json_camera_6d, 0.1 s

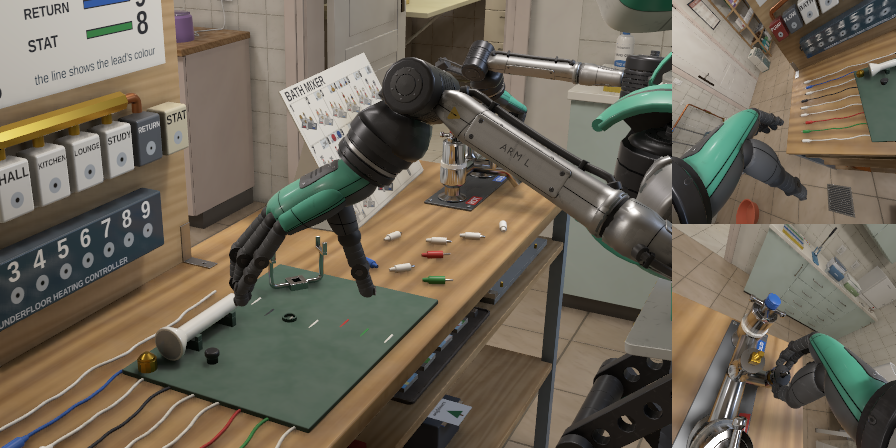R 339 -167 1912, 0 93 36, 69 -26 67, 25, tips 14 26 124, 24 65 125, 6 67 125, -10 40 59, -21 40 53. L -29 59 879, 0 93 37, 100 1 -1, 96, tips 15 12 123, 21 -106 124, 4 -106 125, -13 -107 122, -28 -104 102. Base. Camera 648, 0 -93 -36
{"right": {"position": [0.339, -0.167, 1.912], "rotation": [-0.720, -0.248, 0.648, 0.694, -0.259, 0.672], "gripper": 0.025, "thumb": [0.014, 0.026, 0.124], "index": [0.024, 0.065, 0.125], "middle": [0.006, 0.067, 0.125], "ring": [-0.010, 0.040, 0.059], "little": [-0.021, 0.040, 0.053]}, "left": {"position": [-0.029, 0.059, 0.879], "rotation": [0.014, -0.367, 0.930, 1.000, 0.008, -0.012], "gripper": 0.096, "thumb": [0.015, 0.012, 0.123], "index": [0.021, -0.106, 0.124], "middle": [0.004, -0.106, 0.125], "ring": [-0.013, -0.107, 0.122], "little": [-0.028, -0.104, 0.102]}, "base": [0.000, 0.000, 0.000]}

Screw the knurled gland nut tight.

{"right": {"position": [0.338, -0.168, 1.910], "rotation": [-0.452, -0.317, 0.834, 0.892, -0.176, 0.417], "gripper": 0.011, "thumb": [0.016, 0.038, 0.121], "index": [0.023, 0.059, 0.123], "middle": [0.006, 0.061, 0.123], "ring": [-0.010, 0.041, 0.058], "little": [-0.021, 0.040, 0.052]}, "left": {"position": [-0.029, 0.060, 0.879], "rotation": [0.014, -0.368, 0.930, 1.000, 0.008, -0.012], "gripper": 0.096, "thumb": [0.015, 0.012, 0.123], "index": [0.021, -0.106, 0.124], "middle": [0.004, -0.106, 0.125], "ring": [-0.013, -0.107, 0.122], "little": [-0.028, -0.104, 0.102]}, "base": [0.000, 0.000, 0.000]}
